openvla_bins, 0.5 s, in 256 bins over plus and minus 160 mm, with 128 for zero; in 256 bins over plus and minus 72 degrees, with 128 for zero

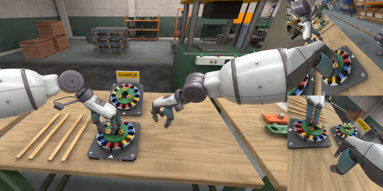R 85 126 639, 0 85 53, -72 -36 59, 22, tips 22 29 153, 22 87 155, 9 55 93. L -156 154 588, 1 85 53, -100 -3 6, 15, tips 22 -36 152, 33 -73 155, 8 -72 154. Base. Head 4 32. Camera 520, 0 -85 -53

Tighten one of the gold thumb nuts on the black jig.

128 128 128 128 128 128 46 128 128 128 128 128 128 128 128 128 128 128 128 128 131 130 1 127 128 127 128 128 128 128 128 128 128 128 128 128 128
